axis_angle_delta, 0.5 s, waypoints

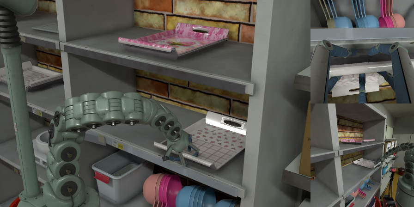R 531 -169 1182, 61 16 -77, 58 58 58, 47, tips 0 -30 191, 28 -9 192, 17 24 192, -17 24 192, -28 -9 192. Camera -682 -1023 2009, 71 60 -37, 64 -77 -1

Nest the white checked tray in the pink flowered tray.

position: 0.4 0.1 -0.8; rotation: -0.53 -0.71 -0.47 0.1; gripper: 2.6; thumb: 0.0 1.0 0.0; index: -1.2 0.4 0.0; middle: -0.6 -0.9 0.0; ring: 0.6 -0.9 0.0; little: 1.0 0.4 0.0
